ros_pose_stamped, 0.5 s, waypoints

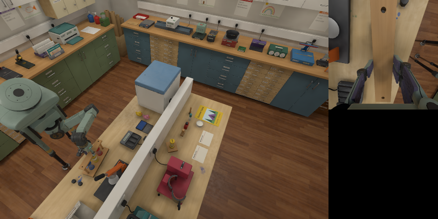R 644 -15 161, 0 0 -100, -98 -20 0, 47. Base. Camera 1416 -236 1384, -30 56 -77, 88 48 1
pose: {position: {x: 0.6437, y: -0.0153, z: 0.1611}, orientation: {x: 0.776, y: -0.631, z: 0.001, w: 0.000}}
gripper: {position: 0.0472}
base: {forward: 0.0000, left: 0.0000, turn_left: 0.000}

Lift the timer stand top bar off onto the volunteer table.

pose: {position: {x: 0.6384, y: 0.0471, z: 0.2005}, orientation: {x: 0.774, y: -0.630, z: 0.045, w: -0.049}}
gripper: {position: 0.0341}
base: {forward: -0.0002, left: -0.0001, turn_left: 0.000}
